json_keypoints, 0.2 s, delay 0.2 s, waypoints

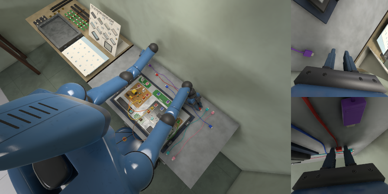R 680 -221 18, 1 -71 -71, 100 1 0, 28. L 658 407 67, -25 46 -85, -35 78 52, 28. Base. Camera 152 -244 1155, 24 32 -92, 71 -70 -6
{"right": {"points": [679.3, -135.6, 103.2, 656.1, -220.6, 18.4, 704.0, -220.4, 18.5]}, "left": {"points": [687.0, 352.3, 169.2, 649.3, 426.1, 79.2, 665.9, 388.8, 54.3]}, "base": [0.0, 0.0, 0.000]}

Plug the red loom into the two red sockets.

{"right": {"points": [679.8, -135.9, 102.8, 670.2, -220.5, 17.7, 690.2, -220.4, 17.7]}, "left": {"points": [687.2, 353.0, 169.1, 649.5, 426.7, 79.0, 666.0, 389.2, 54.2]}, "base": [-0.7, -0.1, 0.000]}
